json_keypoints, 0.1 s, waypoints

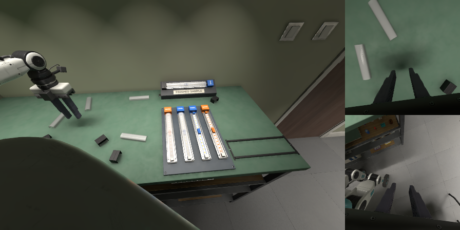R 259 -400 152, 0 0 -100, 8 -100 0, 38. L 255 663 70, -3 -3 -100, 49 -87 1, 38. Base. Head 30 46. Camera 140 40 499, 60 35 -72, 50 -87 0
{"right": {"points": [258.7, -400.2, 272.5, 256.6, -371.1, 152.6, 261.5, -428.9, 152.4]}, "left": {"points": [258.3, 666.2, 189.6, 269.2, 637.8, 70.0, 240.8, 688.1, 69.5]}, "base": [0.0, 0.0, 0.000], "head": [0.524, 0.802]}

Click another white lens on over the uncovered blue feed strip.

{"right": {"points": [258.1, -400.3, 272.7, 255.7, -371.7, 152.7, 260.7, -429.5, 152.8]}, "left": {"points": [236.2, 748.6, 181.7, 247.3, 721.5, 61.8, 219.6, 772.2, 61.7]}, "head": [0.514, 0.802]}
